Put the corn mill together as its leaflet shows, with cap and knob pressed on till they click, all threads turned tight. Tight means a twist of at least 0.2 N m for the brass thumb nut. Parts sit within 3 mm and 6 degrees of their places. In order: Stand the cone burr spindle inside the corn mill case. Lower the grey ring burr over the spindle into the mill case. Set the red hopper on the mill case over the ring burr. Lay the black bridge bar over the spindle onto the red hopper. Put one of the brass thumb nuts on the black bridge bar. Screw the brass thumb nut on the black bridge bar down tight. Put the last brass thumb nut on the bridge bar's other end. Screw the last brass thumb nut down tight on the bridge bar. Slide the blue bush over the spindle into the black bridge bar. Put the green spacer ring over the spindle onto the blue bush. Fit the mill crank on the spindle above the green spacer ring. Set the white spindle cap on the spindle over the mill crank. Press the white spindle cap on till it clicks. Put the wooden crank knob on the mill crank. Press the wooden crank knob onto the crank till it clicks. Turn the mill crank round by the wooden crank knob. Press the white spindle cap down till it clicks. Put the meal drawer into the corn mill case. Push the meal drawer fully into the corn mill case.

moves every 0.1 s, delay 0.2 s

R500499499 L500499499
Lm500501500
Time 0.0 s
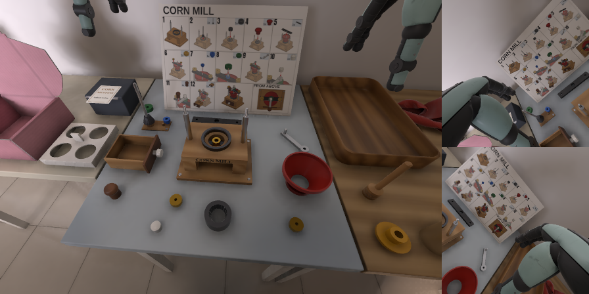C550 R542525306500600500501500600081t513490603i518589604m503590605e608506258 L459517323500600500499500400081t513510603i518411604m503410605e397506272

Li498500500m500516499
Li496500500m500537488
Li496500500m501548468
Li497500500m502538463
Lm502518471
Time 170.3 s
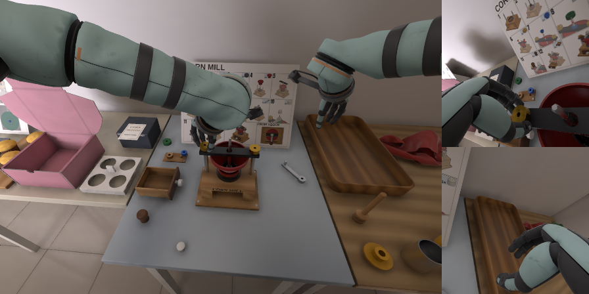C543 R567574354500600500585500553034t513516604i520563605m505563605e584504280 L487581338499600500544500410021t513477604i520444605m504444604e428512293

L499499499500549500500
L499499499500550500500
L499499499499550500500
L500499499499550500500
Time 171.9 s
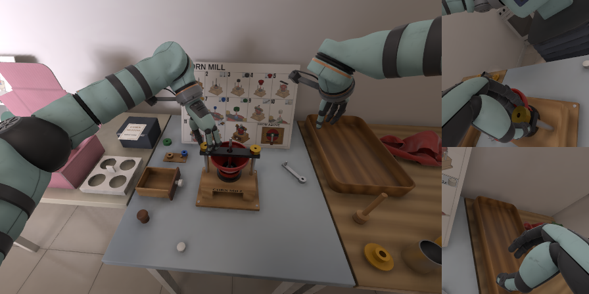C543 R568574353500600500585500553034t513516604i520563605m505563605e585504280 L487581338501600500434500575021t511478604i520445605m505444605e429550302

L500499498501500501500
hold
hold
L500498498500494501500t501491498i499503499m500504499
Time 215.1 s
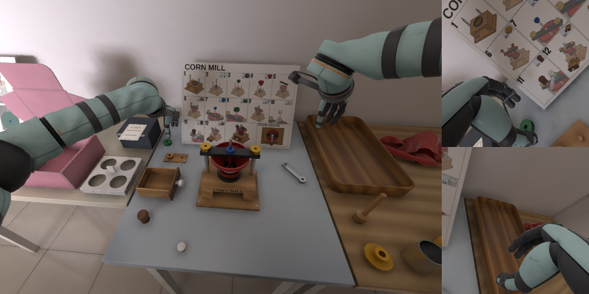C543 R568574354500600500585500553034t513516604i520563605m505563605e585504280 L450603383500600499489499401050t512492605i520430605m505430605e408556296

L485519511
L494507503
hold
hold
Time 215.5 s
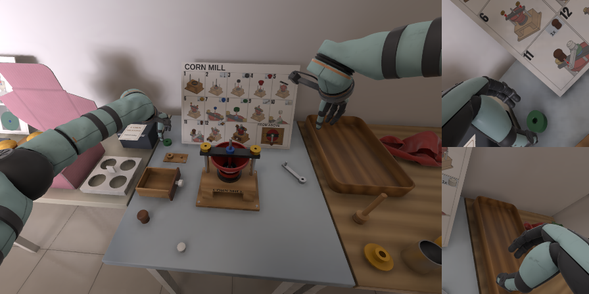C543 R568574353500600500585500553034t513516604i520563605m505563605e585504280 L443612389500600500489500401050t512492605i520430605m505430605e412561297

hold
L501498499
L501500499
L501506499
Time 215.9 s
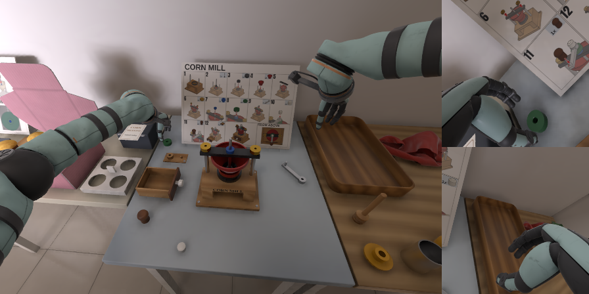C543 R568574354500600500585500553034t513516604i520563605m505563605e585504280 L443611389499600500490500401050t512492605i520430605m505430605e412561297

L501513499
L501517499500500499500
L501517499
L501513499
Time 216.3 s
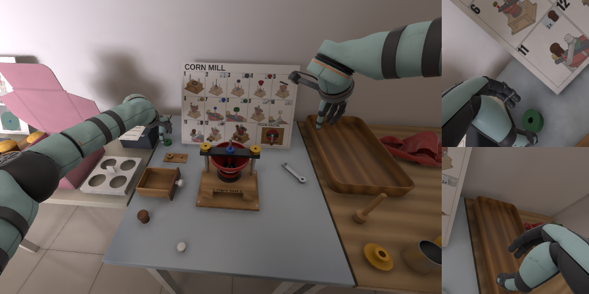C543 R568574354500600500585500553034t513516604i520563605m505563605e585504280 L444617389500600500490500401050t512492605i520430605m505430605e414564297

L500507498
hold
hold
hold
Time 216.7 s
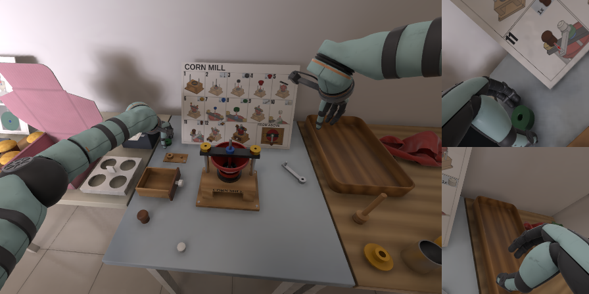C543 R568574353500600500585500553034t513516604i520563605m505563605e585504280 L444621389500600500490500401050t512492605i520430605m505430605e415566297

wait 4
Lt500494500i500505500m500505500
hold
Li500505500m500505500
Lt500495500i500505500m500505500
Lt500496500i500505500m500505500
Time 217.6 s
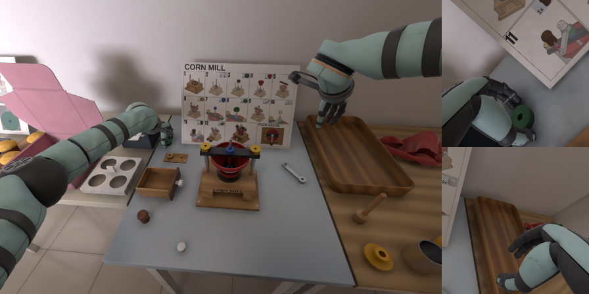C543 R568574354500600500585500553034t513516604i520563605m505563605e585504280 L444621389500600500490500401040t513487605i520434605m505434605e415566297

Lt500496500i500505500m500505500
Lt500496500i500505500m500505500
Lt500495500i500505500m500505500
Lt500500499i500505500m500501500
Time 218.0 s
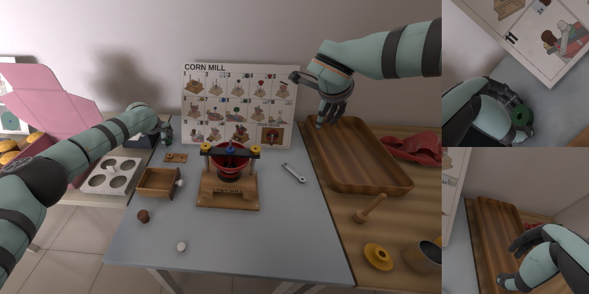C543 R568574354500600500585500553034t513516604i520563605m505563605e585504280 L444621389500600500490500401031t513483605i520439605m505440605e415566297

Lt500496499i500501499m500502499
Lt501491498i499503499m500504498
Lt501485497i499504499m500506498
L501492496t501485497i499506499
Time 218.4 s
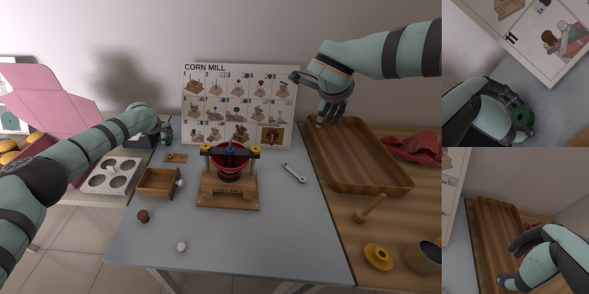C543 R568574354500600500585500553034t513516604i520563605m505563605e585504280 L444621389500600500490500401029t513483604i520441605m505441605e415566297

L504482494m500506498
L510473489i499507498m500507498
L520468481e488482499
L527465475
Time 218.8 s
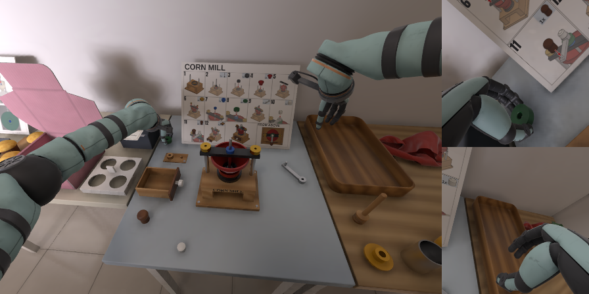C543 R568574353500600500585500553034t513516604i520563605m505563605e585504280 L446615387500600500490500401028t513481604i520441605m505441605e412563297

L531464471
L533464470
L533465471
L532466471
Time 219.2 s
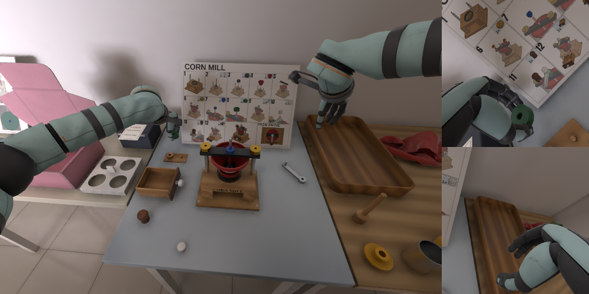C543 R568574353500600500585500553034t513516604i520563605m505563605e585504280 L459600376500600501490501401027t513481604i520441605m506441605e407554296

L533467470
L534467469
L534467469499499500500
L535468469
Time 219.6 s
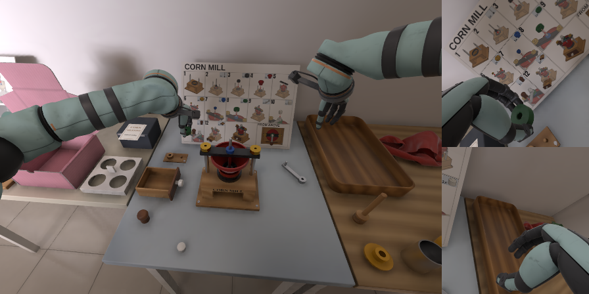C543 R568574354500600500585500553034t513516604i520563605m505563605e585504280 L473586363500600501490501401027t513481604i520441605m506441605e409546297

L535469469
L535470469
L535471468
L534475468
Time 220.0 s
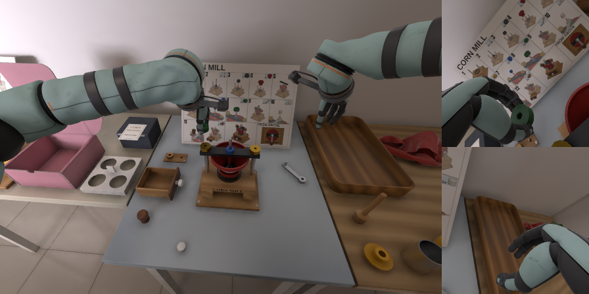C543 R568574354500600500585500553034t513516604i520563605m505563605e585504280 L488573350500600500491500400027t513481604i520441605m506441605e416536298

L532481470
L525492477
L513504487
L504509495
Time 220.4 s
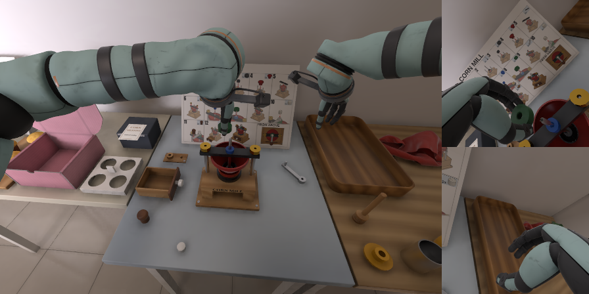C543 R567574354500600500585500553034t513516604i520563605m505563605e584504280 L502566338500600500491500400027t513481604i520441605m506441605e426527299

L500505498
hold
hold
hold
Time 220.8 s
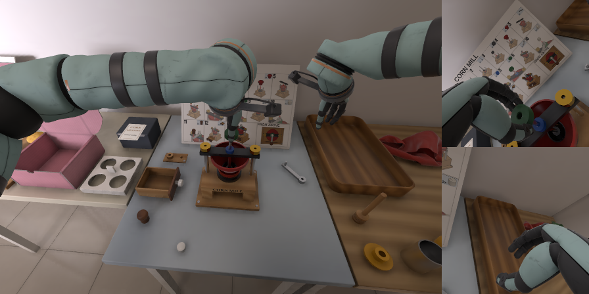C543 R567574354500600500585500553034t513516604i520563605m505563605e585504280 L503569337500600500491500400027t513481604i520441605m506441605e427528299

hold
hold
L498499500
hold
hold
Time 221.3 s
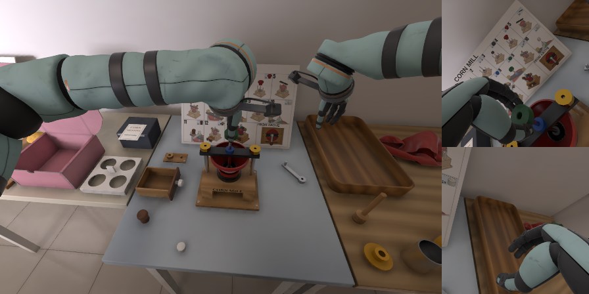C543 R567574354500600500585500553034t513516604i520563605m505563605e584504280 L503569337500600500490500400027t513481604i520441605m506441605e427528299

hold
L500499499
L499500499
L499503499
L499507499
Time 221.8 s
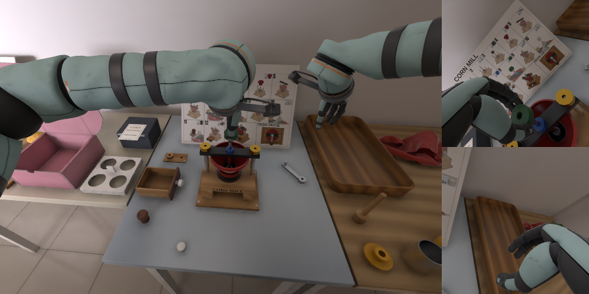C543 R567574354500600500585500553034t513516604i520563605m505563605e584504280 L503569337500600500490500400027t513481604i520441605m506441605e427529299

L500512499
L500516499
L499516499
L499514498
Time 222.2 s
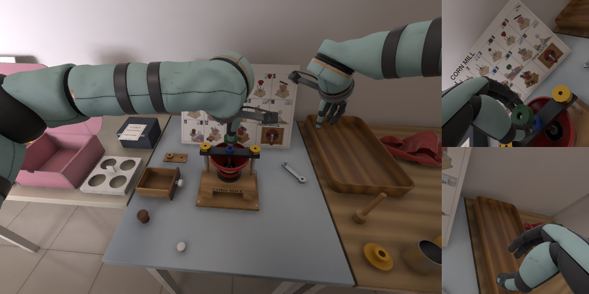C543 R567574354500600500585500553034t513516604i520563605m505563605e584504280 L503575337500600500491500400027t513481604i520441605m506441605e427532300

L499508498
hold
hold
L500498499
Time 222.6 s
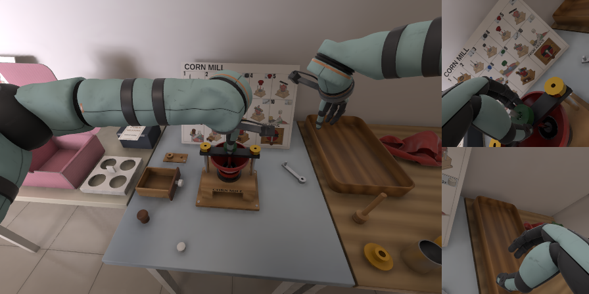C543 R567574354500600500585500553034t513516604i520563605m505563605e584504280 L503579337500600500491500400027t513481604i520441605m506441605e426534301

R499501498t500497500i500503500m500503500 Lt500490498i500504499m500505498
R497512494 Lt500497500i500502500m500502500
R495526489 L499498499t500501500i500499500m500499500
R494539485 L499497499t500501500m500499500
R493546482500499500500 L500495499t500501500i500498500m500498500
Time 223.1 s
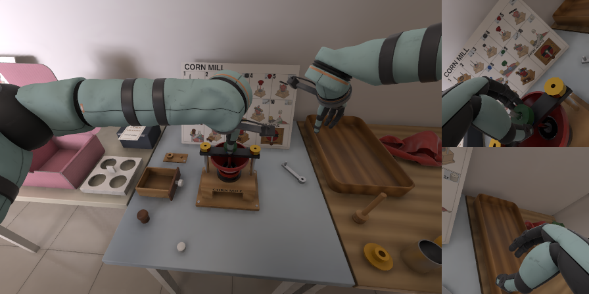C543 R566580351500600500585500553039t513513604i520565605m505565605e585506281 L503579337500600500491500400029t513483605i520441605m506441605e426534301

R493548482 L500487499t500502500i500497500m500497500
R493547483 L498478498501501500500t500505500i500494500m500493500
R494541486 L494475498501504500500t500507500i500493500m500492500
R496532490 L487478498500507500500t500505500
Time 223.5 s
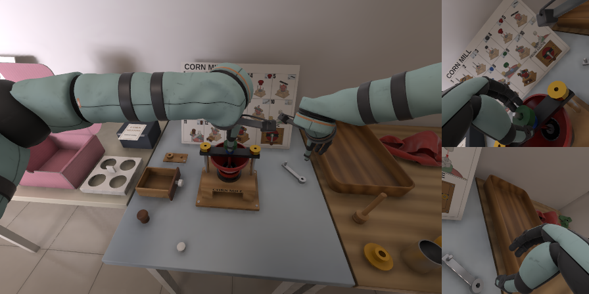C543 R564602344500600500584500553040t513513604i520566605m505565605e585514286 L503574337500600500490500401035t512485605i520437605m506437605e426531300

R497518494 L476488498500512500500
L466497498500515500500
L461504498500517500500i500499500
L461508497500518500500
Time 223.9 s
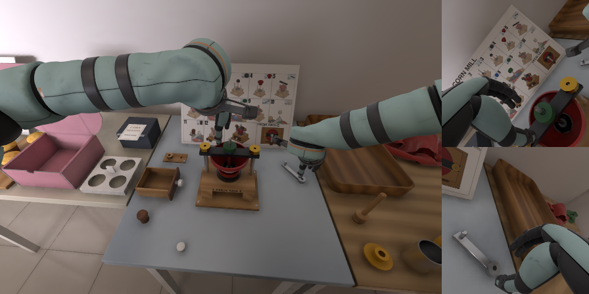C543 R562612342500600500584500554040t513513604i520566605m505565605e584519289 L493569337500600501473501404045t512489605i520432605m506431605e414532297

L462510497500518501500
L463511498499517501500
L463512498499517500500
L463513498500518500500
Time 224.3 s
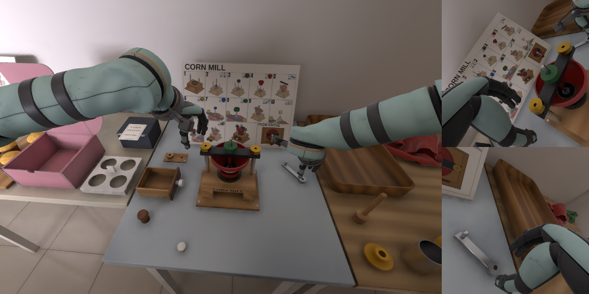C543 R563611342500600500584500554040t513513604i520566605m505565605e584519289 L477573336500600501448501414046t512490605i520432605m506431605e396541289

L463514498500518501500
L464516498500518501500
L465517498500518500500
L467517498500518500500
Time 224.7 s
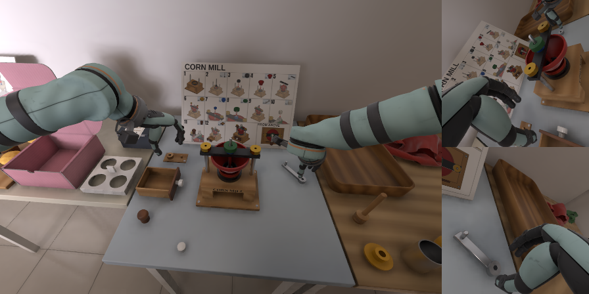C543 R563611342500600500584500554040t513513604i520566605m505565605e584519289 L460580336500600501427501431046t512490605i520432605m506431605e383548279

L473517498500515501500
L481515498500512501500
L491508499
L498501499500502500500
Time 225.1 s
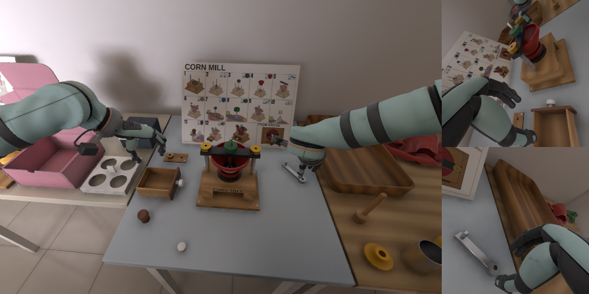C543 R563611342500600500584500554040t513513604i520566605m505565605e585519289 L448588335500600501413501450046t512490605i520432605m506431605e377553272

hold
R501499498
hold
hold
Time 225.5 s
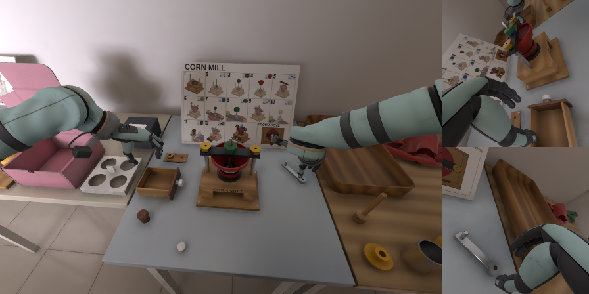C543 R563611342500600500584500554040t513513604i520566605m505565605e584519289 L448589335501600501413501451046t512490605i520432605m506431605e377553272

L501499499
R502499500 L502499499
hold
hold
hold
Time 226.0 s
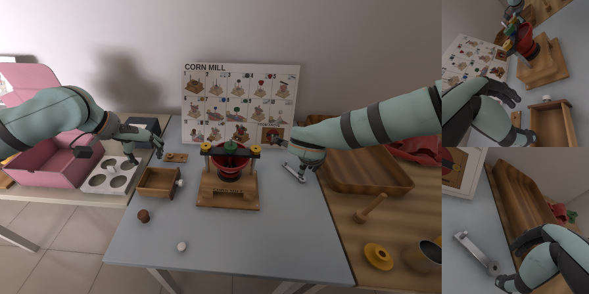C543 R563612342500600500584500554040t513513604i520566605m505565605e585519289 L448589335501600501413501451046t512490605i520432605m506431605e377553272

R500506498
R500514499
R500518499
R500517499
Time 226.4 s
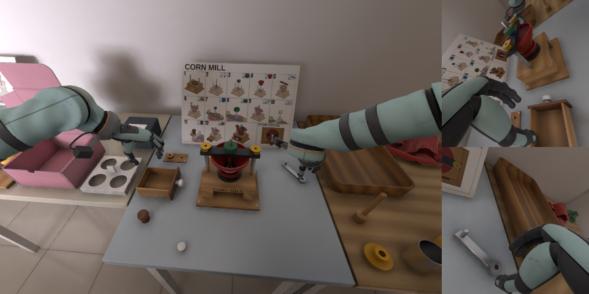C543 R563615342500600500584500553040t513513604i520566605m505565605e584522290 L448589335501600501413501451046t512490605i520432605m506431605e377553272

R500512499
R500507499501499500500
hold
hold
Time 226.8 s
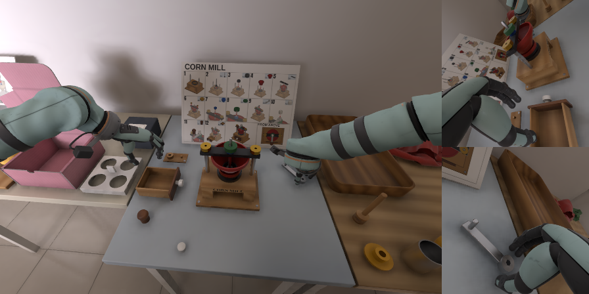C543 R563621342500600500584500554040t513513604i520566605m505565605e583526292 L448589335501600501413501451046t512490605i520432605m506431605e377553272

hold
Rt500505500i500495500m500495500
hold
Rt500505500i500495500
Rt500504500i500495500m500496500
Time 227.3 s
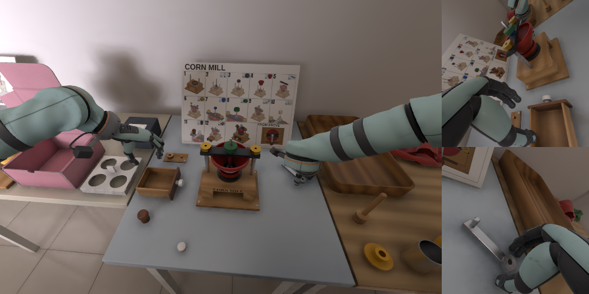C543 R563621342500600500584500554034t513516604i520562605m505562605e583526292 L448589335501600501413501451046t512490605i520432605m506431605e377553272

Rt500504500i500495500m500496500
Ri500494500m500496500
Rt500503500i500494500m500496500
Rt500504500i500494500m500496500
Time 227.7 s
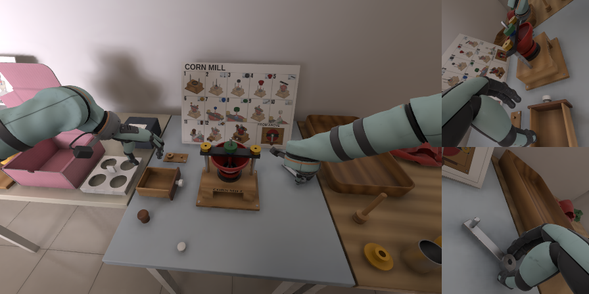C543 R563621342500600500584500554024t513520604i520557606m505558605e583526292 L448589335501600501413501451046t512490605i520432605m506431605e377553272

Ri500494500m500496500
Rt500499500i500499499m500496500
Ri500500499m500496500
Rm500496500
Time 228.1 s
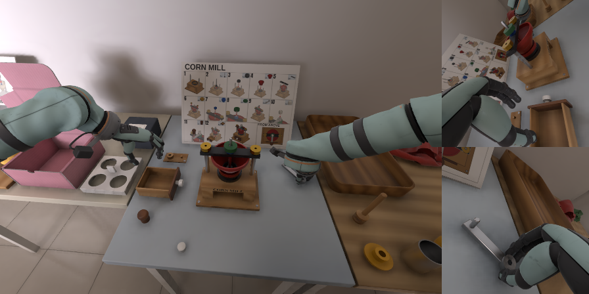C543 R563621342500600500584500554019t513521605i520552606m505553605e583526292 L448589335501600501413501451046t512490605i520432605m506431605e377553272

Rm500495500
Rt500502500m501500500
Rt501508499i499497500m500499499
Rt501510498i499496499m500498498
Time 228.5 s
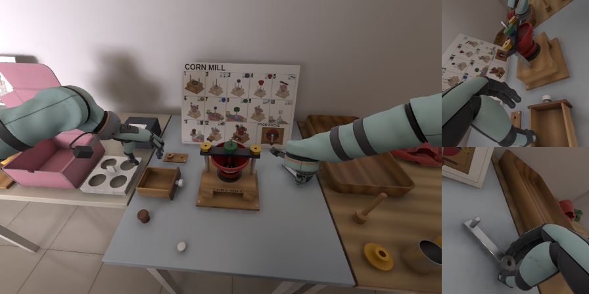C543 R563621342500600500584500554019t513520604i520553605m505549605e583526292 L448589335501600501413501451046t512490605i520432605m506431605e377553272

R500491499500499500500
R500476499500496500500t500509498i499495498m500496498
R497462498500492500500t500510497i499494498
R492452498500488500500t500511497i499493498
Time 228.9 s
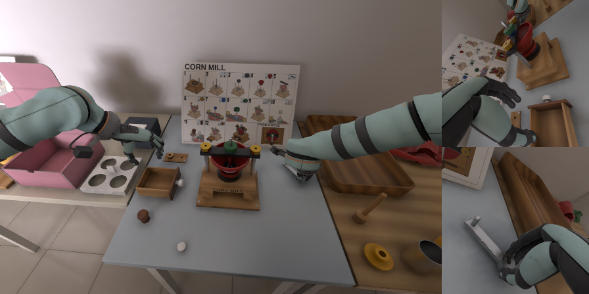C543 R563617342500600500583500556015t513523604i520553605m505549604e584522290 L448589335501600501413501451046t512490605i520432605m506431605e377553272

R485448498500485500500t501513496i499492497m499496498
R478449497500485500500t501514496i499491497m499495498
R473452497499485500500t502515495m499494497
R469456497499484500500m500494498
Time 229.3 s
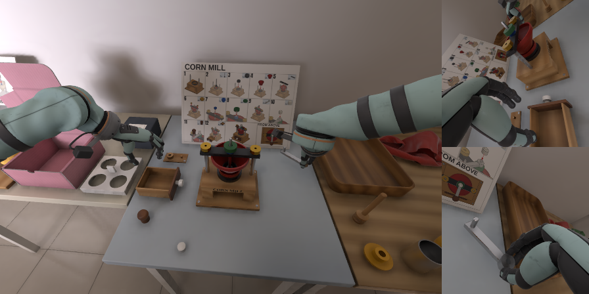C543 R556595341500600501569500572013t512524604i520552605m505549604e586509283 L448589335501600501413501451046t512490605i520432605m506431605e377553272

R464459496500484500500t502516495i498489497m500493498
R461462496500485500500
R458466496500485500500
R455469495500484500500
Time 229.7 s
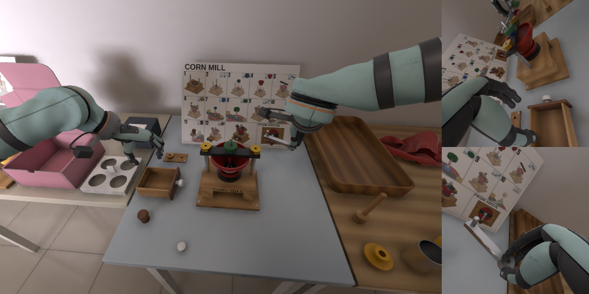C543 R540577340500600500550500587013t513525604i520552605m505548604e583500278 L448589335501600501413501451046t512490605i520432605m506431605e377553272

R453473495500484500500
R452477495500484500500
R451484495500485501500
R452492495500485501500
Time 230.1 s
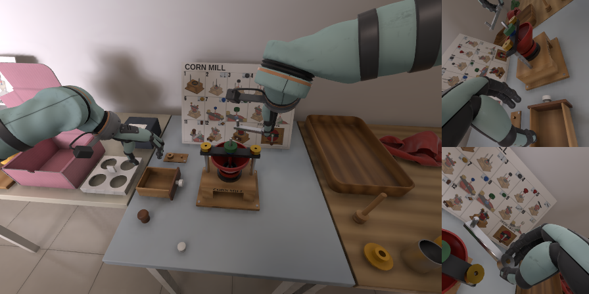C543 R520566339501600500527500596013t513525604i520552606m505548605e573496279 L448589336501600501413501451046t512490605i520432605m506431605e377553272

R463503496500488501500
R480513498500492501500
R494513499
R500506498
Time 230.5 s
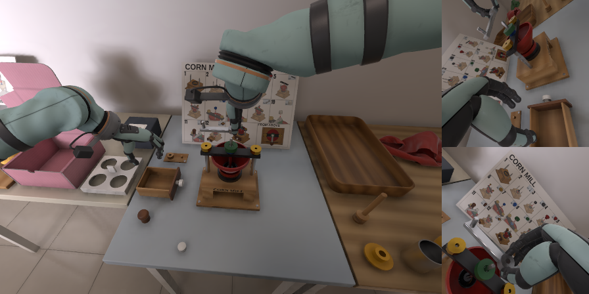C543 R503567337501600500510500600013t513525604i520552606m505548605e565498282 L448589336501600501413501451046t512490605i520432605m506431605e378553272

hold
hold
hold
R502499499501497502500
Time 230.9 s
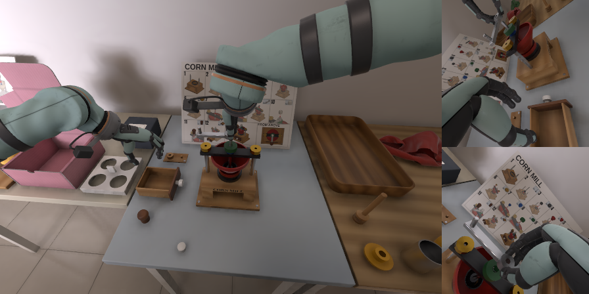C543 R503569337500600500509500600013t513525604i520552606m505548605e564498283 L448589335501600501413501451046t512490605i520432605m506431605e377553272

R504499499502494504500
R505499499503492506500 L502498499500500501500
R505499499503491507500i498488495m500495497
R504501498502493505500
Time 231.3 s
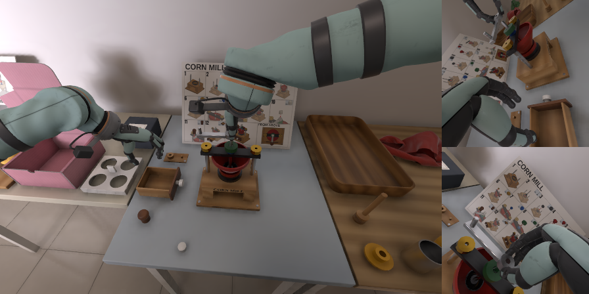C543 R504569337495600502501498600013t513525604i520552606m505548605e570500283 L448589335500600501413500451046t512490605i520432605m506431605e378553272

R502502499
R500504499500499501500
R500504499
R501504499
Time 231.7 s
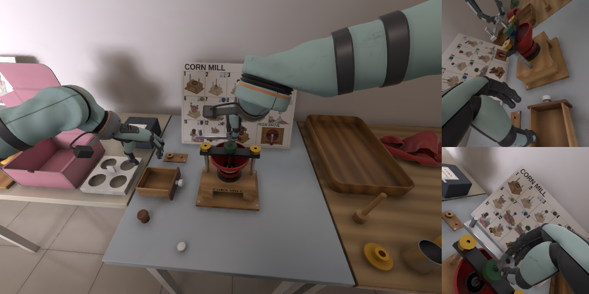C543 R504571337490599503495496600013t512524604i520551605m505548604e574502283 L448589335500600501413500451046t512490605i520432605m506431605e377553272

R502504499
R501504498
R501504498
R501504499
